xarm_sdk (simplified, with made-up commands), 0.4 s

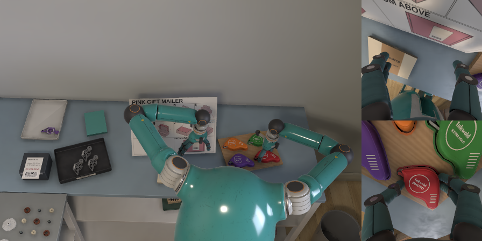R 444 -144 30, 0 3 -100, 89 -45 -1, 71, tips 0 -44 145, 12 42 147, -12 45 146. L 348 197 81, -12 7 -99, 50 -85 -12, 126, tips 0 75 145, 12 -74 147, -12 -74 147. Base. Camera -694 84 1652, 61 11 -79, 22 -98 3
right.set_servo_cartesian([444.1, -144.2, 30.5, -179.5, -1.6, 63.3])
right.set_gripper_position(478)
right.move_thumb(0.0, -44.4, 145.4)
right.move_index(11.5, 41.9, 146.6)
right.move_middle(-11.5, 45.3, 146.1)
left.set_servo_cartesian([347.8, 197.2, 80.6, -173.0, 4.0, 31.1])
left.set_gripper_position(850)
left.move_thumb(0.0, 75.1, 145.3)
left.move_index(11.5, -73.9, 146.7)
left.move_middle(-11.5, -73.6, 146.8)
base.move(0.0, 0.0, 0.0)

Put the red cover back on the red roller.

right.set_servo_cartesian([444.4, -144.7, 31.7, -179.3, -1.7, 63.2])
right.set_gripper_position(540)
right.move_thumb(0.0, -47.5, 145.4)
right.move_index(11.5, 47.4, 146.6)
right.move_middle(-11.5, 51.5, 147.1)
left.set_servo_cartesian([347.9, 197.2, 80.7, -173.0, 4.0, 31.1])
left.move_thumb(0.0, 75.1, 145.2)
left.move_index(11.5, -74.3, 147.0)
left.move_middle(-11.5, -74.3, 147.1)
base.move(0.0, 0.1, 0.0)
